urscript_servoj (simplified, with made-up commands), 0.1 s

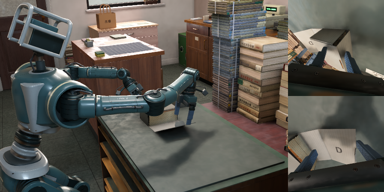R joints 83 29 -72 51 -95 106 37, 576 -254 87, -19 10 -98, -25 -97 -5, 110. L joints 80 32 -85 85 104 -50 8, 543 3 81, 14 -68 -72, 65 61 -46, 50. Torso joints 248. Base. Camera -401 -1331 726, 54 77 -34, 80 -59 -5
right: servoj([1.4480, 0.4987, -1.2519, 0.8928, -1.6567, 1.8441, 0.6401])
right: rq_move(0)
left: servoj([1.3943, 0.5520, -1.4789, 1.4916, 1.8149, -0.8768, 0.1336])
left: rq_move(139)
set_torso([0.248])
set_base([0.000, 0.000, 0.0000])

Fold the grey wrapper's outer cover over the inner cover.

right: servoj([1.4478, 0.4971, -1.2452, 0.8889, -1.6462, 1.8418, 0.6352])
right: rq_move(1)
left: servoj([1.3923, 0.5442, -1.4903, 1.4863, 1.8024, -0.8780, 0.1341])
left: rq_move(140)
set_base([0.000, 0.000, -0.0003])
